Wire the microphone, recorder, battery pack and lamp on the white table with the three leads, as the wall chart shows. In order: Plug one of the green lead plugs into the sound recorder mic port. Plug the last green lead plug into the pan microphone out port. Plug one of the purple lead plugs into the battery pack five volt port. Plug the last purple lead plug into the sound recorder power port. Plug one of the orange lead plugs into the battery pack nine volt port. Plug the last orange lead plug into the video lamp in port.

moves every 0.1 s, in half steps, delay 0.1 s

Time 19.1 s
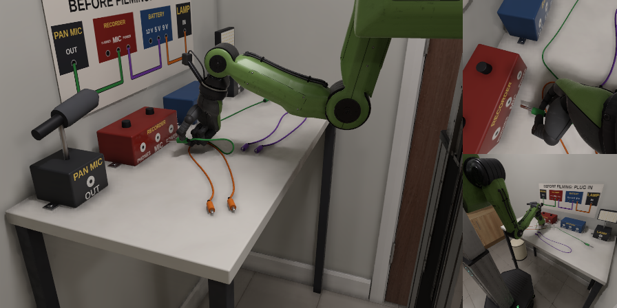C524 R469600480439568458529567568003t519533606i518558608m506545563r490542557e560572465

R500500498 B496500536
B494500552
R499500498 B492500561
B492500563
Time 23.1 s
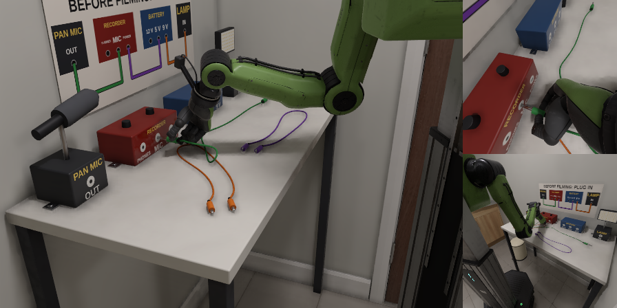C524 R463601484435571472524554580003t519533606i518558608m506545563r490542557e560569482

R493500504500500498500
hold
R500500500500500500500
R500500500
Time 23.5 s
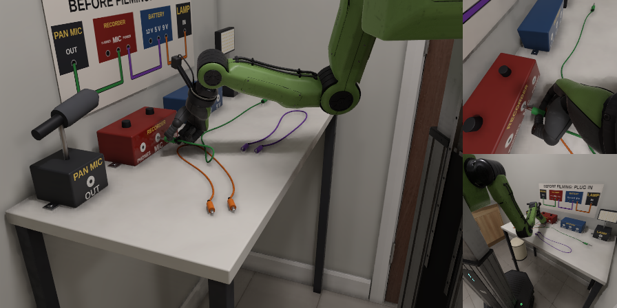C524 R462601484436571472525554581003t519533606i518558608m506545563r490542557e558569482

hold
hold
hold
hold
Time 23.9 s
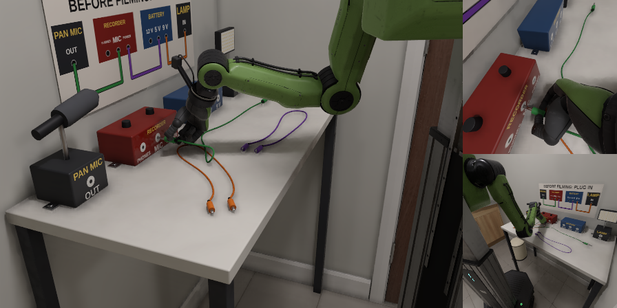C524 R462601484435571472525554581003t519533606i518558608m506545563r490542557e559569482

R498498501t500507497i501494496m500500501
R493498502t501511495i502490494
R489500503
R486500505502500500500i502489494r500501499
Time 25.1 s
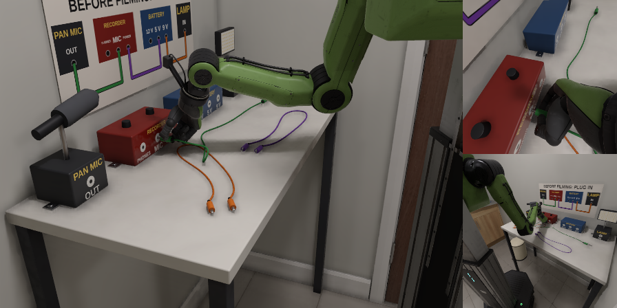C524 R456601487436573474526552581001t513535605i518558608m506545563r490543556e552568483

R471500509
hold
hold
hold
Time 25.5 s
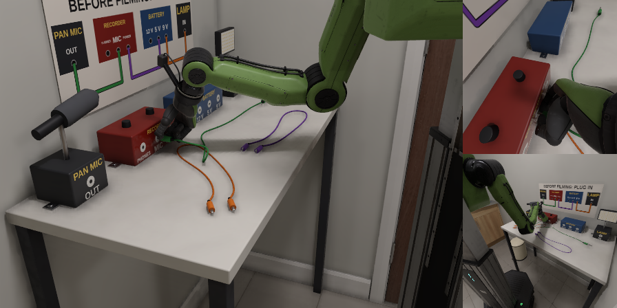C524 R454600488436572474526552582000t513536605i519555607m506545563r490543556e550567483

R495504497
R500506492498498501500
R502506490
R504506491
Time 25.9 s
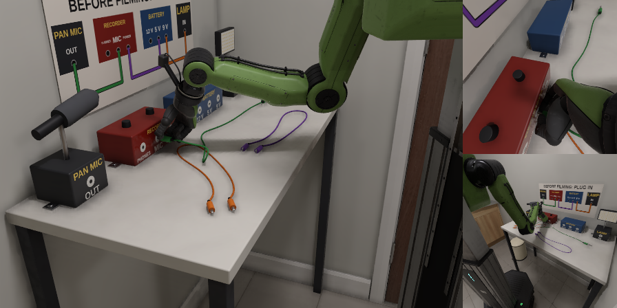C524 R454600487436572473525553581000t514536605i519556607m506545563r490543556e551568482

hold
R504506493500498500500
hold
hold
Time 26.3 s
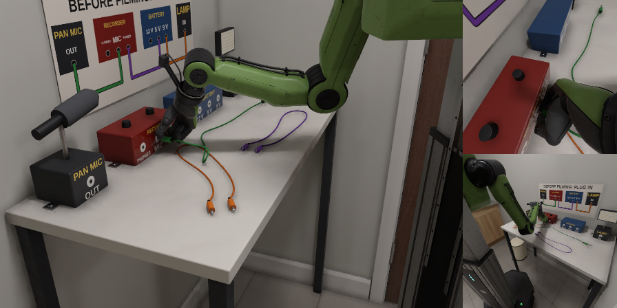C524 R454601487436572473524553581000t515537605i519556607m506545563r490543556e552568482

hold
R503504495t504519489
hold
R505504497
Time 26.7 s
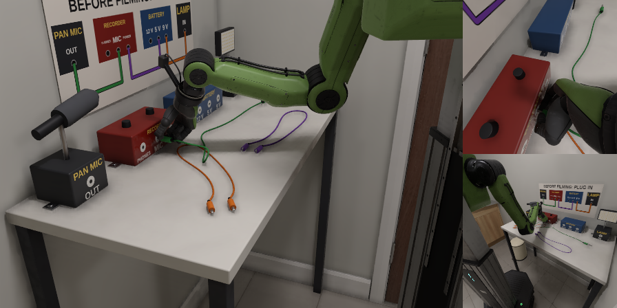C524 R454601487436572472524553581000t516538604i519556607m506545563r490543556e551568482

hold
hold
Rt502510495i502489493
Rt500499500i500499500
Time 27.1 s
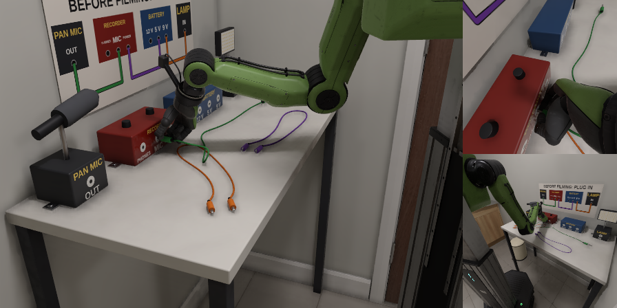C524 R454601487436572472524553581000t516538604i519556607m506545563r490543556e551568482

Ri499501500
Rt499497500i498502499
Rt499496502i499503500
Rt500493503i499506500m500499503r500499502
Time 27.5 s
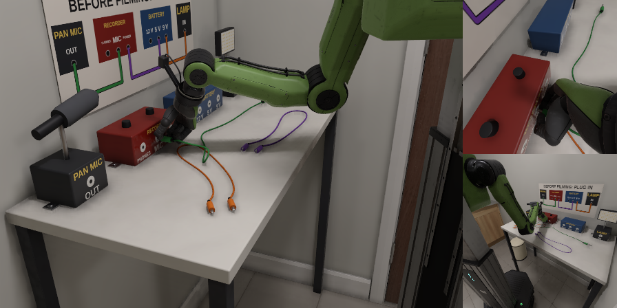C524 R454601486436572472524553581002t516535604i519560608m506545563r490543556e552568482

Rt501492503i498507500m500499507r500499505
Rt501496501i498506500m500499506r500499505
Rt501499500i499502500m500498507r500499505
Rt501501500i500499500m500500510r500499505
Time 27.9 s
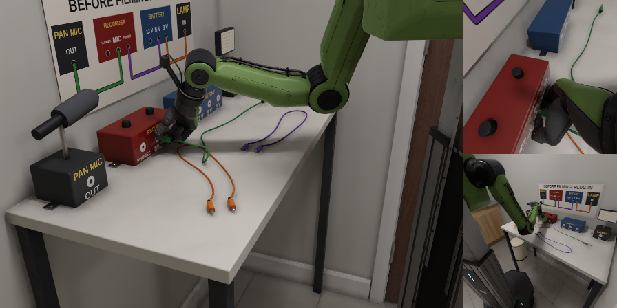C524 R455601486436572472524553581012t516528606i517567608m507543567r490542560e552568482

R502500500m499501510r500499504
R506492500m499502509r500499503
R513486497502500500500m499502508
R522476495m500502506r500499501
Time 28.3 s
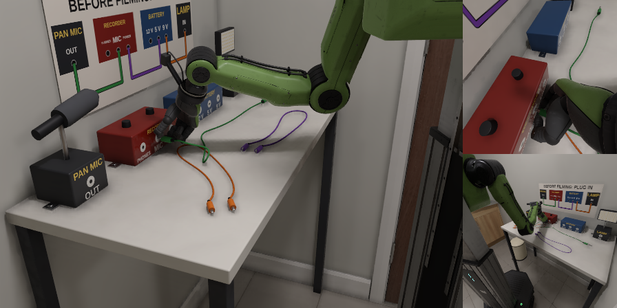C524 R456599486436572473524552582010t517529607i517565608m506543577r490541565e553568482

R529466491502500500500t500497500i500502500m500501502
R536462487m500500499
R537466485
R530474487m500499498
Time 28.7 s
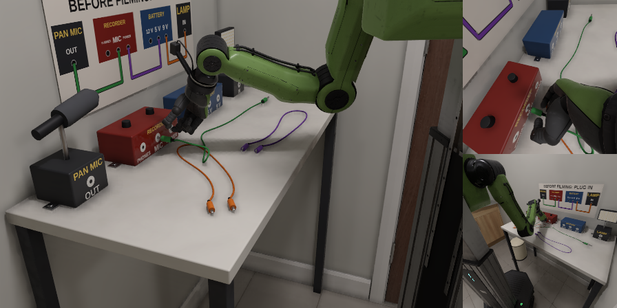C524 R463592484436572473524552582014t517527606i518567608m506544579r490540566e556568483

R519486490m500499498
Rm500499498
Rm500500498
hold
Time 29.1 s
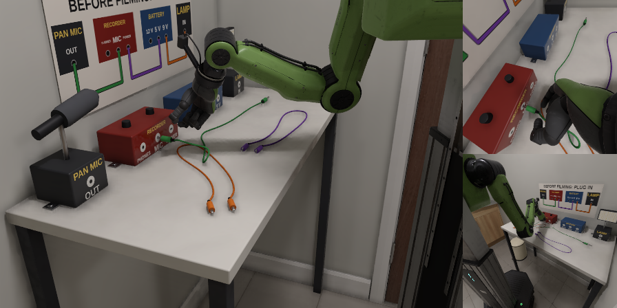C524 R466589483436572473524552582014t517526606i517567608m506543576r490540566e559568484

Rm500500499
Rm500500499
hold
hold
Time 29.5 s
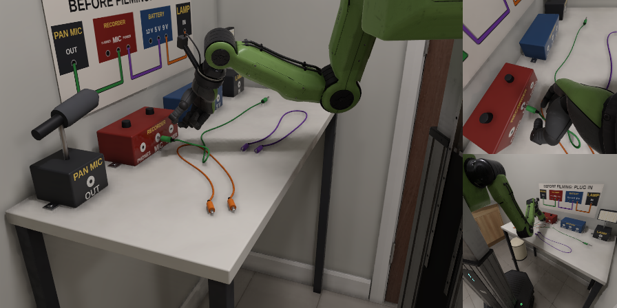C524 R466590483436572473524552582014t517526606i517567608m506543575r490540566e559568484

hold
hold
R500498498500500500500
hold
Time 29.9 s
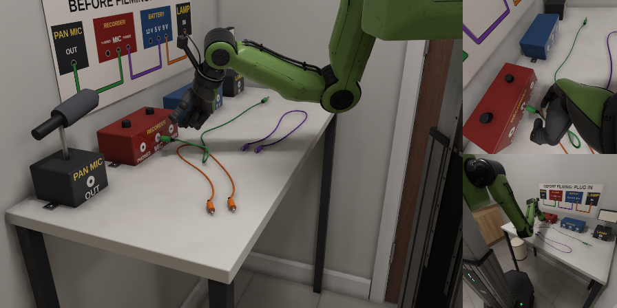C524 R466589482436572473524552582014t517526606i517567608m506543574r490540566e559568484

R498500500
hold
hold
R493508502499502498500t500502500
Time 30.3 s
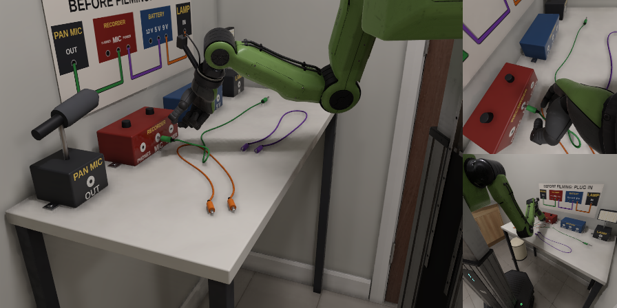C524 R466589482436572473524552582014t517526606i517567608m506543574r490540566e559568484

R484518506500504494500t500503499i500497499m500500499
R475526508498506491500t500503500i500498500m500501500
R473532510496508491500t500503499i500497499m500500499r500500499
R477530511498508493500t500501500i500499500m500500501r500500501
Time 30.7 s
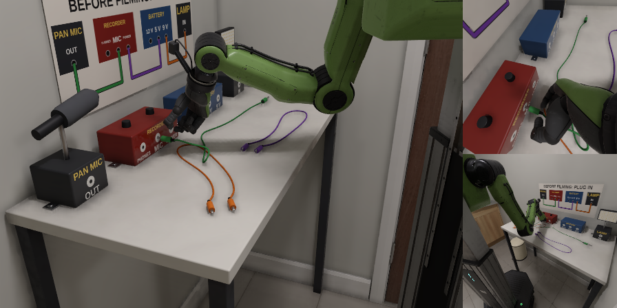C524 R461595484439575474530552580010t517529606i517565608m506544574r490540566e553568482

R485526509499504496500t500501499i500497499m500500499r500500499
R493524504499502498500t500498500i500500501m500500501r500500501
R498522501t500499501
R500516500t500499501m500500501
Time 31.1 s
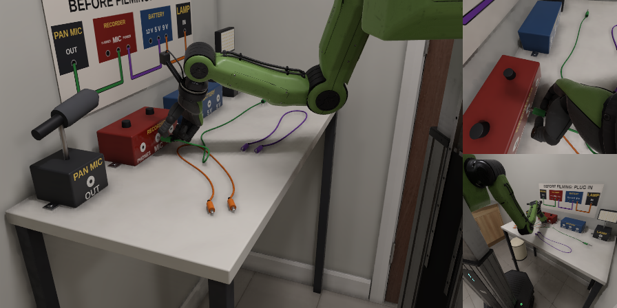C524 R459600485440576475533552579010t517529606i518565608m506543574r490540566e551568481

R500512500
hold
hold
Rt500504500i500495500
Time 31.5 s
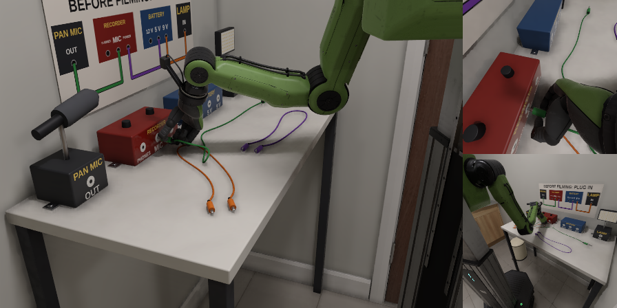C524 R459602485440576474533553578010t517529606i518565608m506543574r490540566e552568481

Rt500505500
Ri500494500
Rt500499500i501494500
Rt500497499i501494499
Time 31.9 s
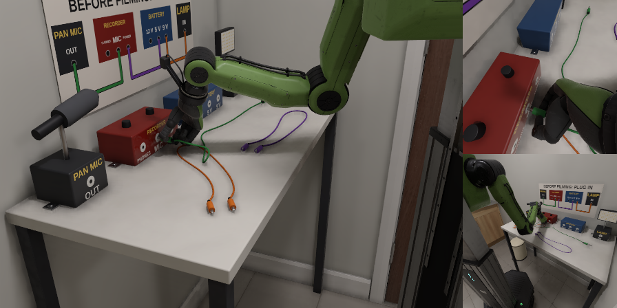C524 R459602485440576474533553579004t517532607i518560609m506543574r490540566e552568481

Ri501494499
Rt501503499i501497498r500500499
Rt501507498i501495496m500500497r500500497
Rt501510496i501492494
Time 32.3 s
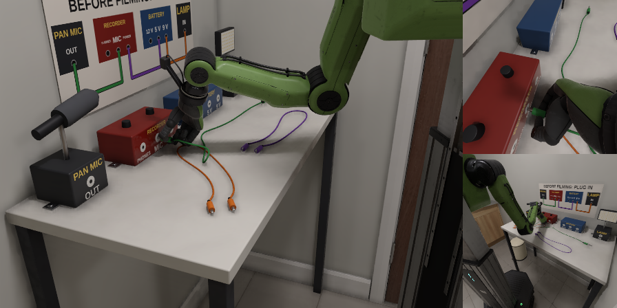C524 R459602485440576474533553578003t518531606i519556608m506543574r490540565e552568481

Rt501506498i501495497m500500497r500500497
R500500500t500506498i501493497m500500497r500500497
Rt500505498m500500497r500500497
Rt500503498i501494497m500500497r500500497
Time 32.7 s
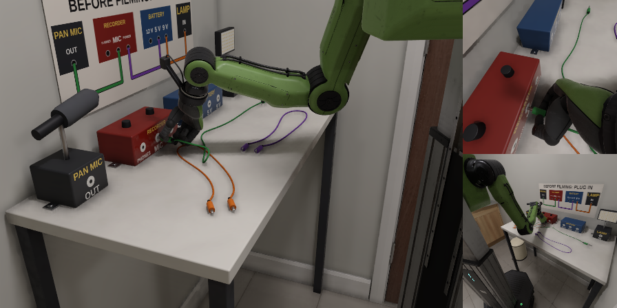C524 R459602485440576474533553578002t518533606i518557608m506544570r490540562e552568481

R500500500500500500500t500502498m500500497r500500497
Ri501494497m500500497
Rm500500497r500501498
hold
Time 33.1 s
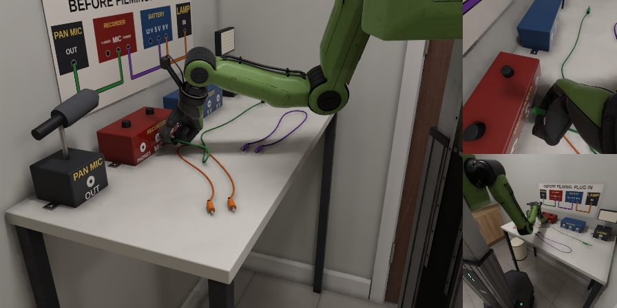C524 R459602485440576474533553578002t518533606i518557608m506544566r490540558e552568481

Rt500503498m500501498r500501499
R498498500500502498500t500507497i502490495m500501499r500502499
R494496500499502496500t501509495i503488493
R489498503t501510495i503487493r500501499
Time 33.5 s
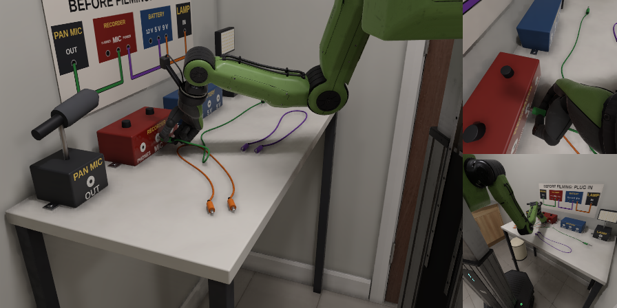C524 R459601485441577475534552578002t517534606i518557608m506545564r490543557e550568481

R484498504t502511494i503486492m500500499
R480498507t502513494i503484491
R477498509t503515492i504482489
R473498510t504517490i504481487r500501499
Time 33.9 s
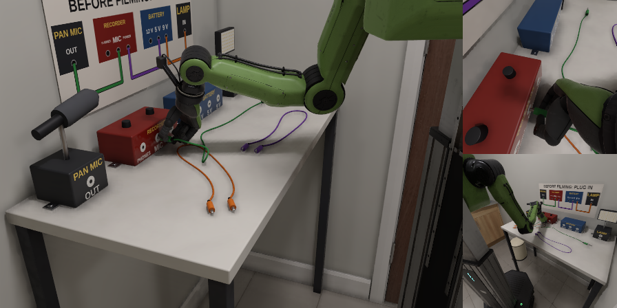C524 R458602486442577475535552578001t515535605i519556608m506545563r490543557e549568481

R470498511500500502500t505520489i504479486
R468498511t506521487i505478484
R473496510500498500500
R478496507m500501500
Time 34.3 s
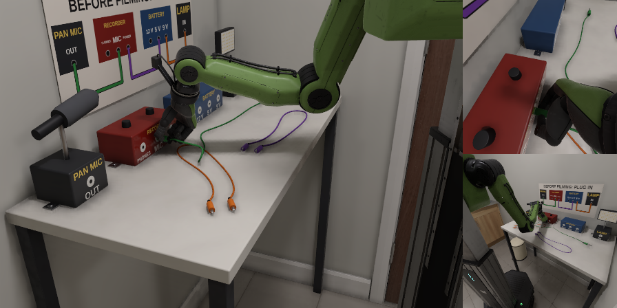C524 R455602487442578476536551578000t514535605i519556608m506545563r490544556e546567481

hold
hold
R487496501499498504500
R495496495
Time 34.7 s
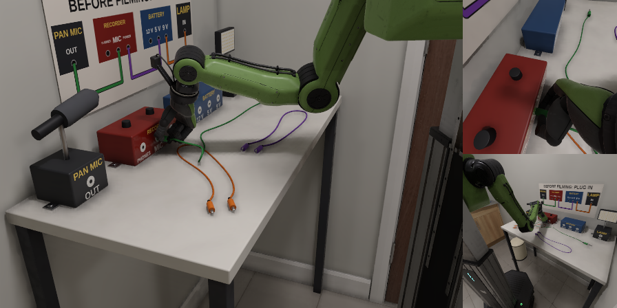C524 R455601487441577476535551578001t514535605i518557608m506545563r490544556e546567481

R498496493
R500496494
R500496494500498502500
hold
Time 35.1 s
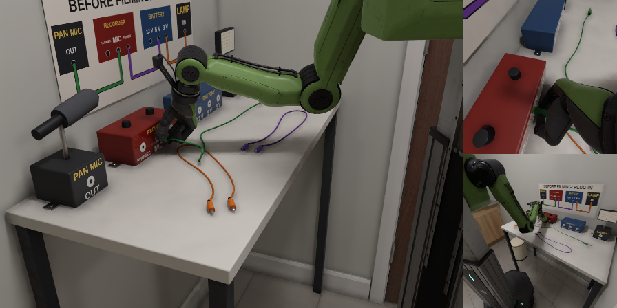C524 R456601486441577475534552578001t516536605i519557608m506545563r490544556e548568481

R497496495500498500500
hold
hold
hold
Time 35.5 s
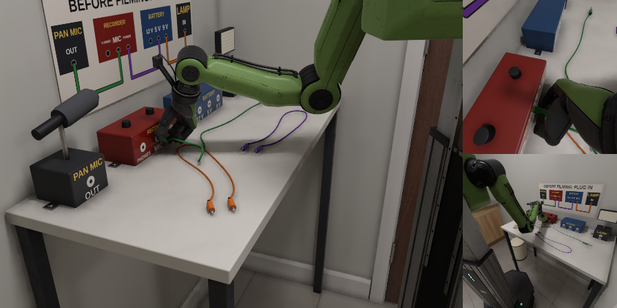C524 R455601486441577475534552578000t516536605i519557608m506545563r490544556e547568480

hold
Rt501511495i502487493
Rt499500500i500499500
R499496498t500498500i499501500
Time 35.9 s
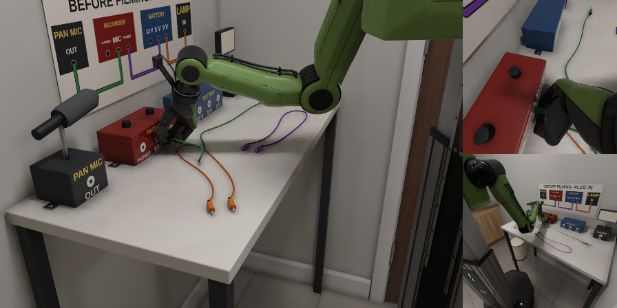C524 R456601486441577474534552578001t517536605i522558610m506545563r490544556e547568480

Rt500497501i496501499
Rt500496501i499501499
R500500500t500494501i499505498m500499503r500499502
Rt501496500i499505498m500499506r500499505
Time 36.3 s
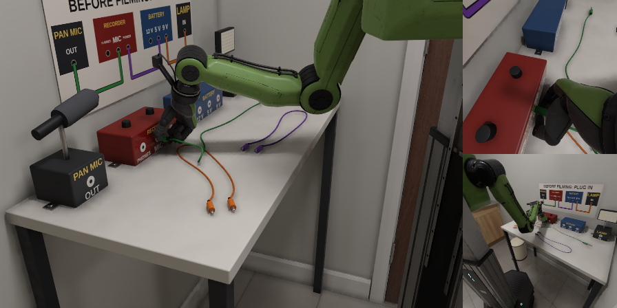C524 R455601486441576474534552578006t516532606i518562609m506545563r490544556e547568480

Ri499505498r500499505
Rt501500500i500501499m500500506r500499505
Ri500499500m500500505r500499505
R502496499m500499505r500499504
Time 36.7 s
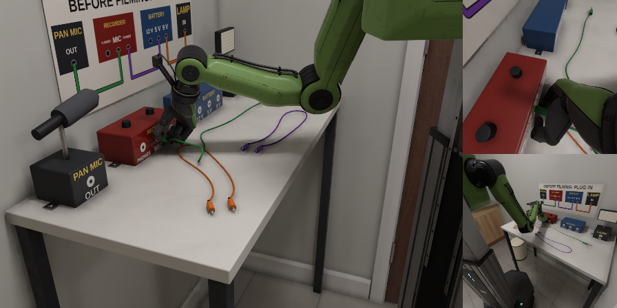C524 R455601486441576474534552578011t517529606i518566607m506544571r490542562e547568480

R507488498m500499504r500499503
R511478497502500500500r500499502
R516470496502498499500
R523464491t500497500i500502500
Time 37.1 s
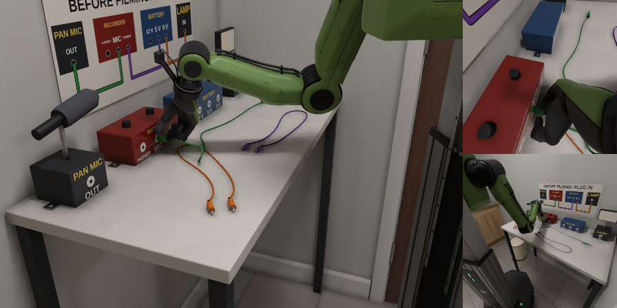C524 R457598485441577475534552579010t518529606i517566608m506543574r490541566e548568481

R533460486i500502500
R534466486
R528474488
R516484494
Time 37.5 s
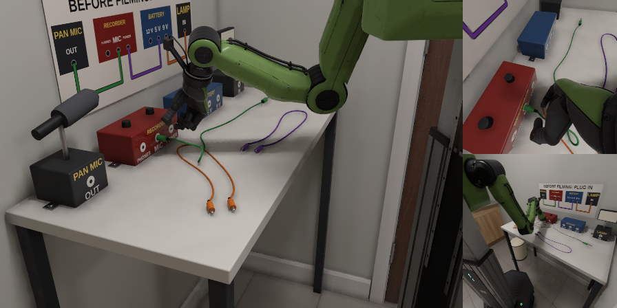C524 R464590483441577475533551579014t518526606i517568608m506543575r490540566e552568482

hold
R500500498
hold
hold
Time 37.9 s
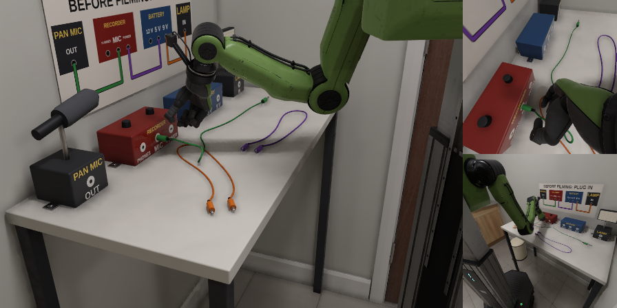C524 R465589482442577475533551579014t518526606i517568608m506543575r490540566e552568482

hold
hold
hold
B500500495
